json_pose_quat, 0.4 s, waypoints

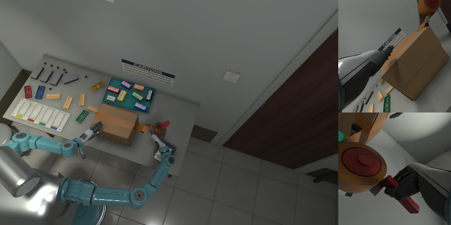R 511 -595 343, 99 -15 2, 14 95 28, 15, tips 24 30 124, 21 61 125, 4 59 124. L 436 -178 177, 36 -17 -92, -83 38 -40, 16, tips 56 -104 75, 26 -132 108, 6 -138 117. Base. Camera -32 -604 1758, 41 -2 -91, 13 -99 8
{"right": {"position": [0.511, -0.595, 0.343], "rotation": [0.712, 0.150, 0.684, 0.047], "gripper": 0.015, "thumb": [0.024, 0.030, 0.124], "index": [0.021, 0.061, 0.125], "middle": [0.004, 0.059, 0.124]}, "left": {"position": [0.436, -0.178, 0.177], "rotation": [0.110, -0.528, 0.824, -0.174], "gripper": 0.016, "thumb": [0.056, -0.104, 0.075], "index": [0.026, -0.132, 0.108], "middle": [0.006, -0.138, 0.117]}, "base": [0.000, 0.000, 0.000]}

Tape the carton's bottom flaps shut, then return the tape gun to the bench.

{"right": {"position": [0.514, -0.574, 0.380], "rotation": [0.707, 0.036, 0.704, -0.055], "gripper": 0.000, "thumb": [0.019, 0.056, 0.114], "index": [0.020, 0.047, 0.120], "middle": [0.005, 0.053, 0.122]}, "left": {"position": [0.451, -0.097, 0.206], "rotation": [0.084, -0.459, 0.871, -0.155], "gripper": 0.028, "index": [0.026, -0.143, 0.097], "middle": [0.004, -0.152, 0.103]}, "base": [0.000, 0.001, 0.000]}
